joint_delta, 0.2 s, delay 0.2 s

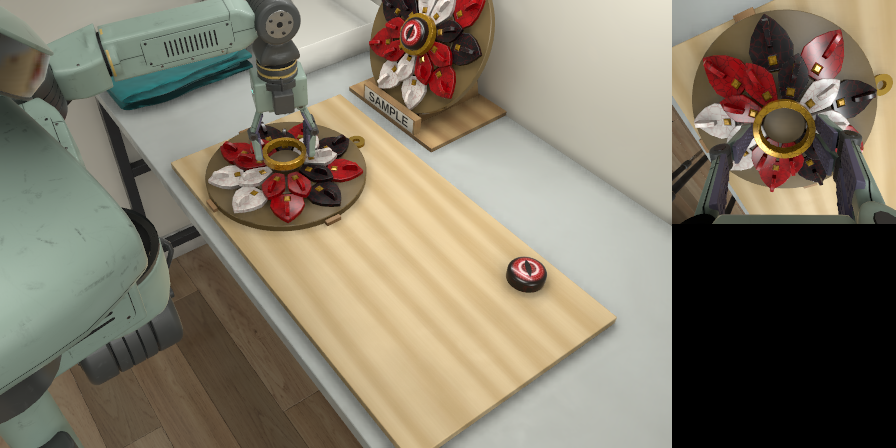R joints -81 104 84 104 75 93 -83, 655 228 78, 0 0 -100, 86 -50 0, 75. Torso joints 590. Base. Camera 95 -487 787, 49 51 -71, 71 -70 -2

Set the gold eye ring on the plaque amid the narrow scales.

R501499503502504497498494
